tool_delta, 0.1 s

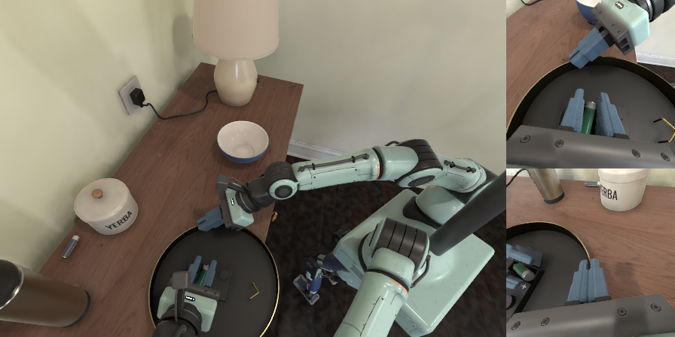R -79 569 245, -76 62 -21, -26 0 97, 4. L -67 557 141, 13 57 81, 97 10 -22, 24. Camera 626, 6 80 59, 100 -7 0

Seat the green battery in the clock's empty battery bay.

R497499501500500500496 L513500494500500500512
